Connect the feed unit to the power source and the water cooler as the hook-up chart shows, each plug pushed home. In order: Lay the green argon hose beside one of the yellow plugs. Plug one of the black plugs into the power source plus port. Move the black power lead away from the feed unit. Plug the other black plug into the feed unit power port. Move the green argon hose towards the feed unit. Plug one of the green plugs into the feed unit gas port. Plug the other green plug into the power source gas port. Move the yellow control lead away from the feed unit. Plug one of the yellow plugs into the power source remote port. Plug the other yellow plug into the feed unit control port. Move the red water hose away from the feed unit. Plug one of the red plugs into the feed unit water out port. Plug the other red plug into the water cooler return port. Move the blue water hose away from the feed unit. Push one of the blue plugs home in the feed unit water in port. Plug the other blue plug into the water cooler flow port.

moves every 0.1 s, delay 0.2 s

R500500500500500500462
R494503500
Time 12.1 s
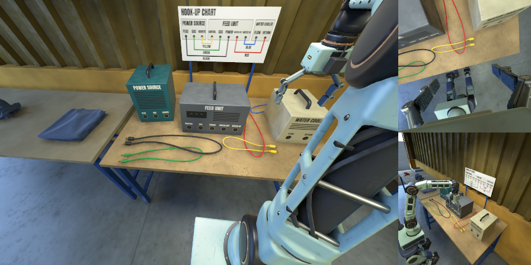C547 R591570349500600501599500488138e544505276

R484508501
R472513502500497500500
R464517503500493500500
R459519503500490500500
R455521504500488500500
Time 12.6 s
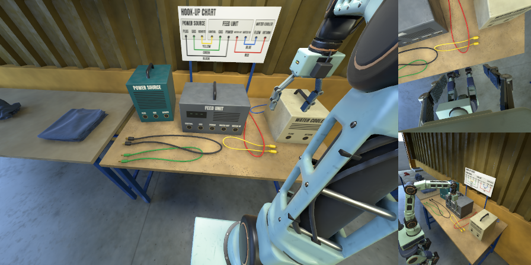C547 R582574350500600501600500491100e542504273

R453523504500487500500
R453523503500486500500
R452523503500484501500
R451523504500484501500
R451524504500483501500
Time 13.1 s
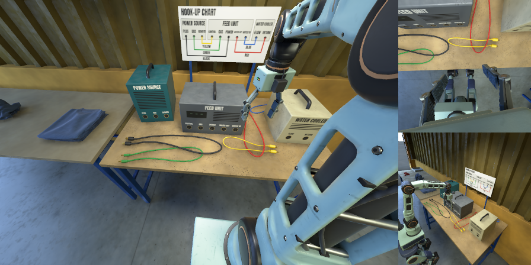C547 R558586353501600500599499516100e538503268

R452523504500482501500
R453523503500482501500
R452523503500482500500
R453523504500482500500
R453523504500481501500
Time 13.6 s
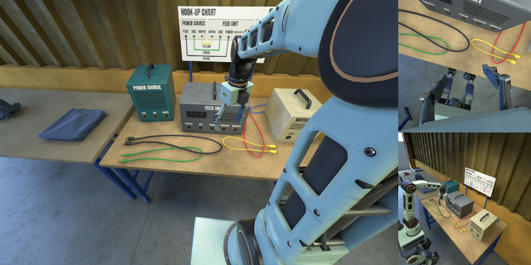C547 R531599355500600500588500547100e535503271

R454523503500481501500
R454522503501482501500
R453522504501482501500
R453522504500482501500
R453523504500482501500
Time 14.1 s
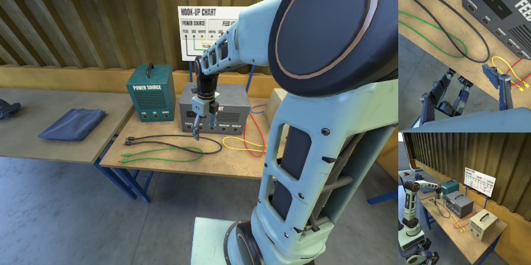C547 R506612358500600500567500575100e529506280

R452523503500482501500
R452523503501482501500
R452523504501482500500
R452523504500483500500
R452522504500485501500
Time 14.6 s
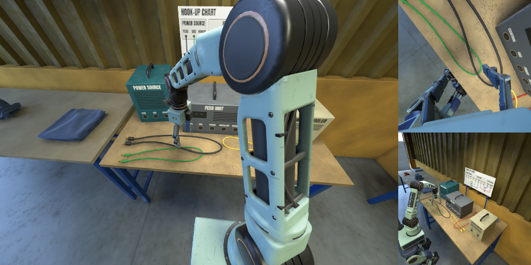C547 R480624360500600500537500593100e520512293

R452521504501486501500
R450520504501486501500
R451518503500487501500
R456517503500489501500
R466518502501492501500
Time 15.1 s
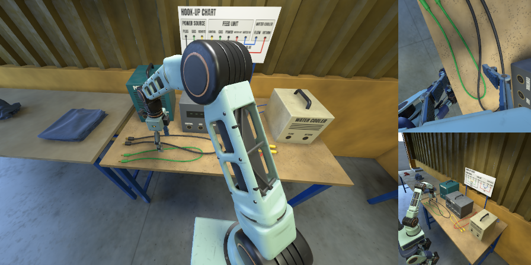C547 R453636363501600499509501600100e507524306

R480522502501496501500
R491518501501499501500
R498508501
hold
hold
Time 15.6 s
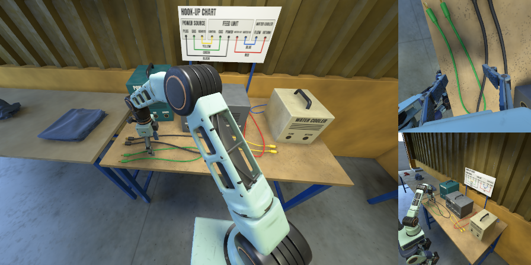C547 R440645364500600500499500600100e497535312

R500502500500500500494
R500512497
R500523495
R500528496
R500526499
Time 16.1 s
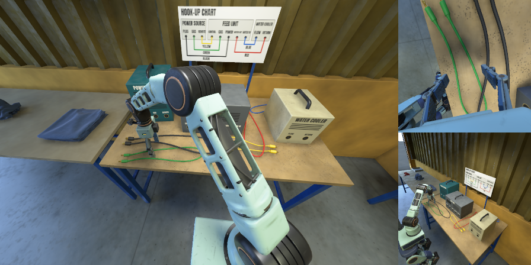C547 R440649363500600500499500600094e497536312

R501521500
R500515500
R500508500
hold
hold
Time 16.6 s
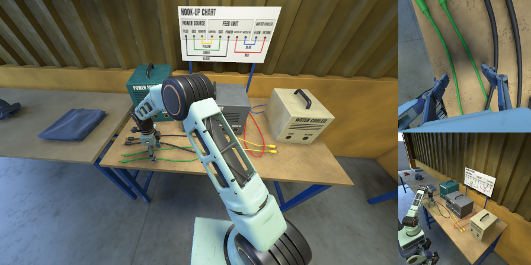C547 R440660363500600500499500600094e494541315

R500500500500500500460
R500500500500500500460
R500500500500500500460
R500500500500500500460
R500500500500500500460
R500500500500500500490
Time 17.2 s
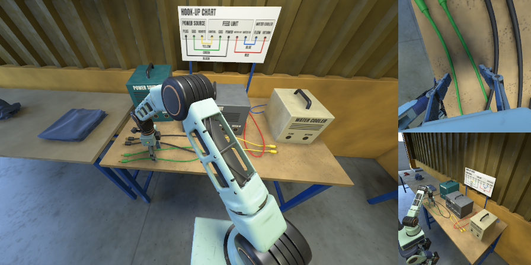C547 R440661363500600500499500600070e494541315

R500500500500500500490
R500501500500500500490
R500500500500500500490
R500500500500500500490
R500500500500500500490
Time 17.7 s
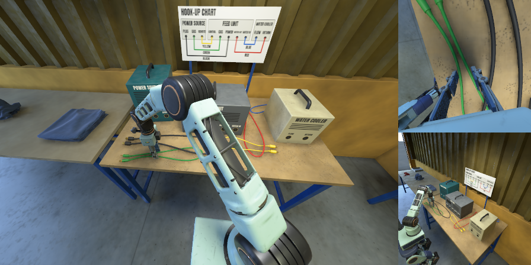C547 R440661363500600500499500600035e494541315

R500500500500500500490
R500500500500500500490
R500500500500500500490
R500500500500500500490
R500500500500500500492
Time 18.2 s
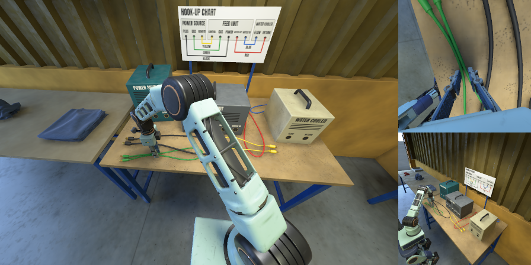C547 R440661363500600500499500600022e494541315

R500500500500500500492
R500500500500500500493
hold
hold
hold
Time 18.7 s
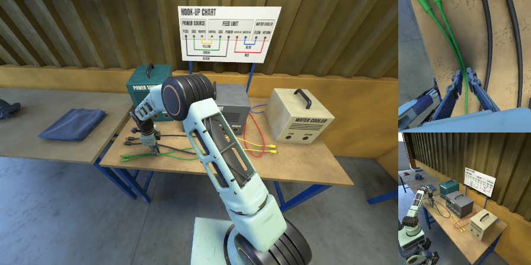C547 R440661363500600500499500600014e494541315

hold
R499489499
R498476498e502487491
R496465495e503483487
R494459493e505482485
R494455490
R498454488500501500500
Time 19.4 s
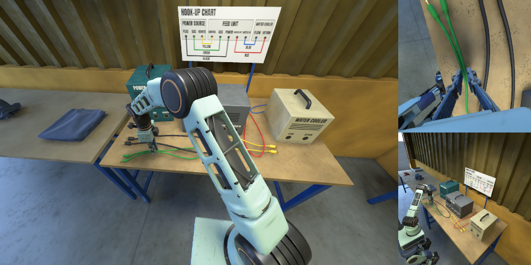C547 R439649361500600500500500600014e495536312

R510457489
R525462490
R537469493
R542476495499501500500
R545481496
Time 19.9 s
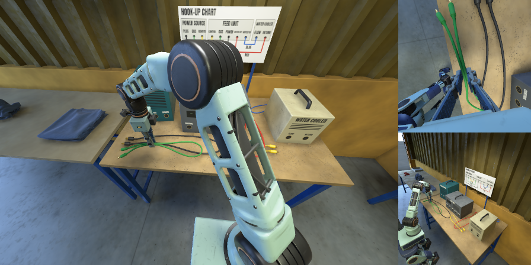C547 R445627356500600501501499600014e502523302

R547484497499501499500
R548487498
R548489498500501499500
R548492498
R549494498499501500500
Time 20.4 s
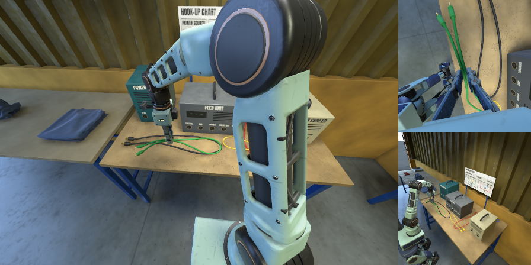C547 R472617353500600500503500600014e520510289

R549497498499501500500
R549500499500501499500
R549502499500501499500
R549504499
R549505499500501500500
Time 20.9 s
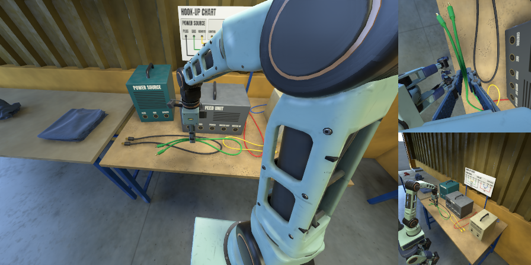C547 R497616352500600500504500600014e528506281

R549505499500502499500
R548505499
R549505499500501499500
R549505499500501500500
R549505499500501500500
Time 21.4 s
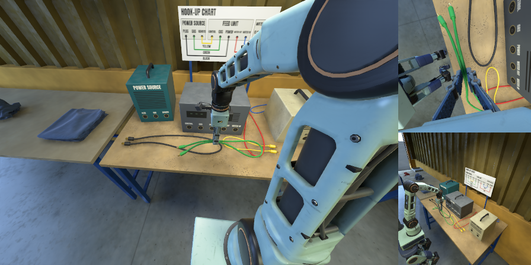C547 R523619351500600500507500600014e534504276

R549506499500501500500
R548507499500501499500
R548510499500501499500
R548512499500501499500
R546516499500502500500
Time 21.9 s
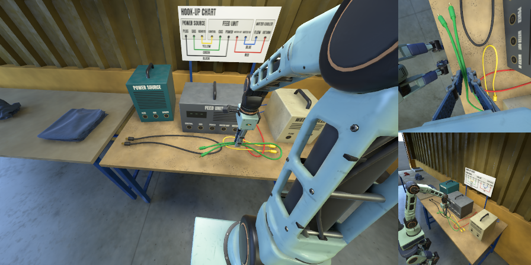C547 R550623350500600500509500600014e539505277

R545519498
R543522497
R542525497501501499500
R540528497
R539530497e518513523
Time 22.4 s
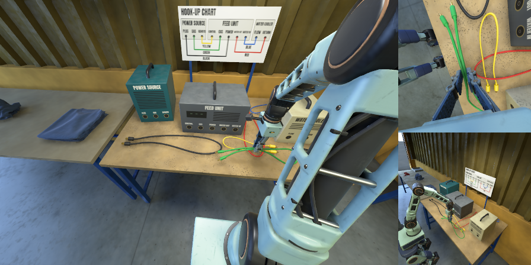C547 R575633348499600500511501599014e547508285

R538530498500501500500
R537530498
R535530497501501500500
R531527497
R525523498
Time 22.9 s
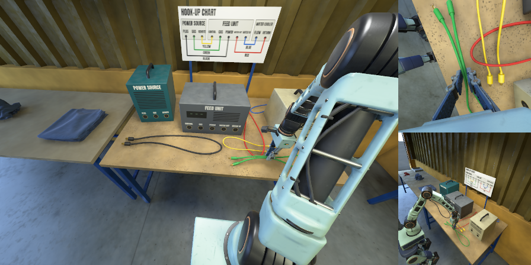C547 R596650346499600499512501599014e559516296

R520519499
R511511500
R503503499
hold
hold
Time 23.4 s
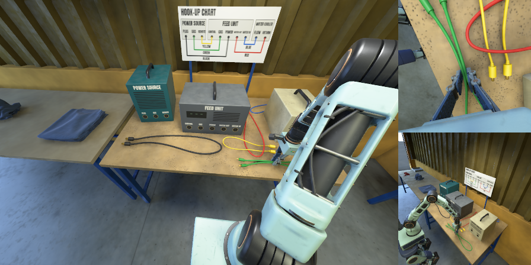C547 R606660345500600500513500599014e569523302

hold
R500500500500500500540
R500500500500500500540
R500500500500500500540
R500500500500500500540
R500500500500500500540
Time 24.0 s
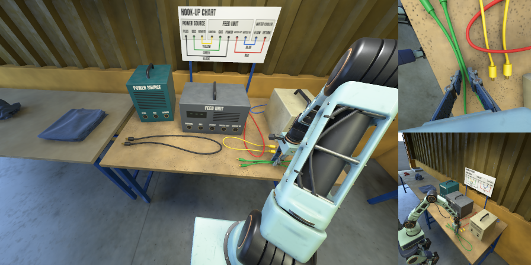C547 R606660345500600500513500599025e569523302

R500500500500500500531
hold
hold
R500499500
R500491500
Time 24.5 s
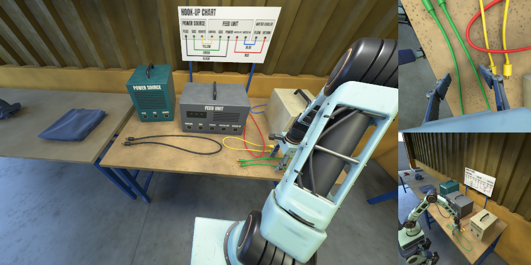C547 R606660345500600500513500599082e569523302

R500482500
R500472500
R500466501500500500460
R498467501500500500460
R493473501500500500460
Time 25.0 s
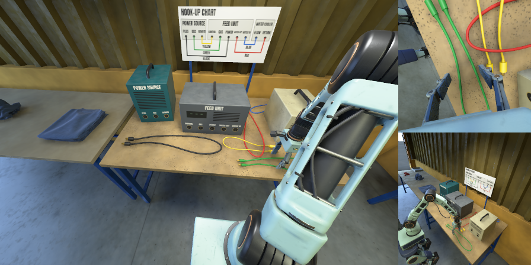C547 R606652345500600500513500599082e567520298

R480477504499500500460
R466482506
R454487508500499500500
R449492508
R447495508500499500500
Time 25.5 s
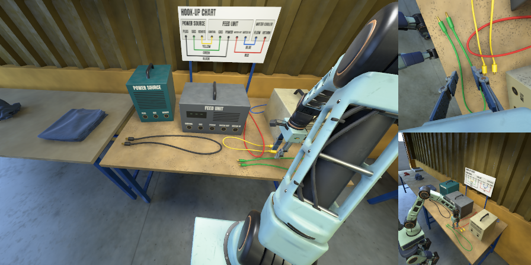C547 R598638347500600500513500599035e558513291

R446497509499498500500
R446498509
R447498509500499501500
R447498509500498501500
R446498509
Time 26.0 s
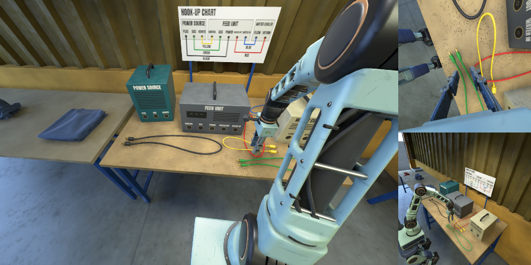C547 R569635352501600500510500599035e547509288

R447498509500499501500
R447497509500498501500
R447497509
R446498510e481503507
R450499508500499500500
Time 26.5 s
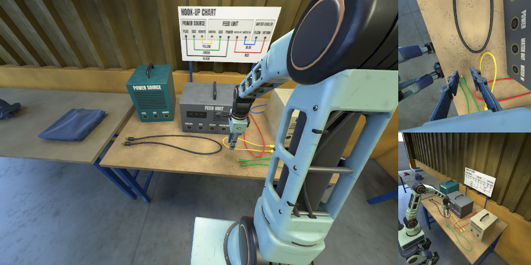C547 R540634357500600500507500600035e538509289

R456498508
R474499505
R491500501
hold
hold
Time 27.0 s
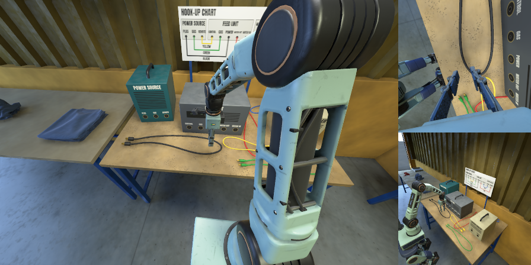C547 R516633362501600500506500600035e530511293

hold
hold
B500502500
B500506500
B500513500
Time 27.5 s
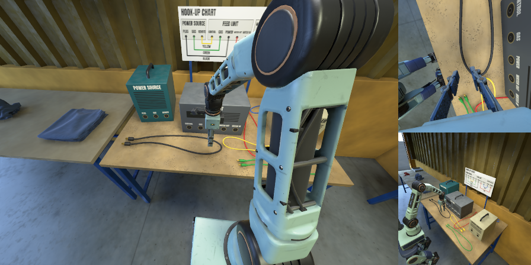C547 R516633362500600500506500600035e530511293

B500520500
B500525500
B500529500
B500532500
B499534500
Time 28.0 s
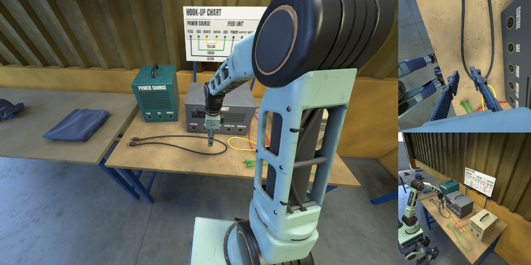C547 R516633362500600500506500600035e532511293

B499533501
B500532501
B500529500
B500525500
B500519500
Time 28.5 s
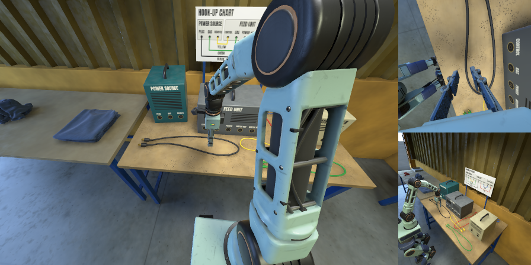C547 R516633362500600500506500600035e532511293

B500513500
B500506500
hold
hold
hold
